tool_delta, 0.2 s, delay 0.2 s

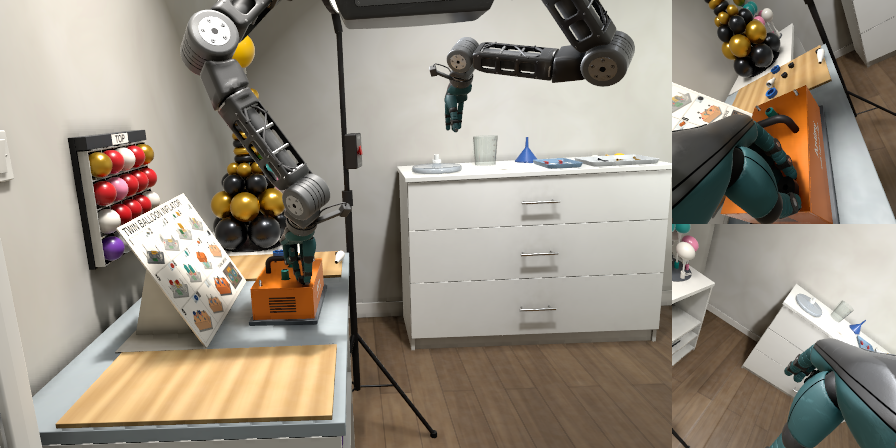R 341 82 1591, 0 100 0, 7 0 100, 96, tips 15 -12 123, 21 106 124, 4 106 125, -13 107 122. L -92 368 1134, 0 100 -1, 36 -1 -93, 16, tips 16 -29 124, 24 -58 126, 6 -61 125, -11 -43 56. Base. Camera 476, -1 22 98, 100 6 0

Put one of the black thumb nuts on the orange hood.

R500500500 L501500500500500604485t498485496i499506498m500507497r500500500 B500500500
